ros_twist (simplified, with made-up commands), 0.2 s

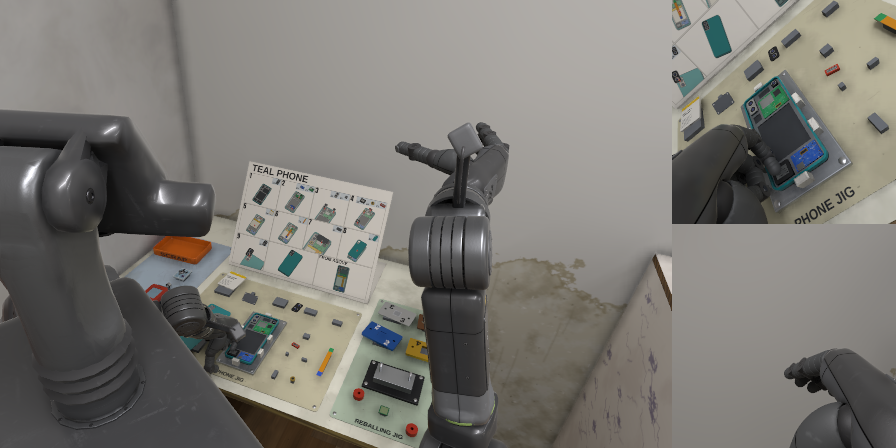R 455 29 592, 38 92 0, 92 -38 10, 96, tips 15 -12 123, 21 106 124, 4 106 125, -13 107 122, -28 104 102. L 255 346 24, -11 -6 -99, -88 -46 12, 36, tips 15 -10 114, 15 -78 112, 6 -43 74, -10 -41 66, -21 -39 60. Base. Camera -33 -291 814, 58 62 -54, 75 -66 5

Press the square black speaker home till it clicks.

right_twist: {linear: {x: 0.000, y: 0.000, z: 0.000}, angular: {x: 0.00, y: 0.00, z: 0.00}}
right_gripper: {position: 0.096}
right_thumb: {thumb_x: 0.000, thumb_y: 0.000, thumb_z: 0.000}
right_index: {index_x: 0.000, index_y: 0.000, index_z: 0.000}
right_middle: {middle_x: 0.000, middle_y: 0.000, middle_z: 0.000}
right_ring: {ring_x: 0.000, ring_y: 0.000, ring_z: 0.000}
right_little: {little_x: 0.000, little_y: 0.000, little_z: 0.000}
left_twist: {linear: {x: -0.001, y: -0.005, z: 0.006}, angular: {x: 0.00, y: 0.00, z: 0.00}}
left_gripper: {position: 0.035}
left_thumb: {thumb_x: 0.005, thumb_y: -0.030, thumb_z: -0.035}
left_index: {index_x: 0.009, index_y: 0.057, index_z: -0.045}
left_middle: {middle_x: 0.000, middle_y: 0.000, middle_z: 0.000}
left_ring: {ring_x: 0.000, ring_y: 0.000, ring_z: 0.000}
left_little: {little_x: 0.000, little_y: 0.000, little_z: 0.000}
cmd_vel: {linear: {x: 0.000, y: 0.000}, angular: {z: 0.00}}
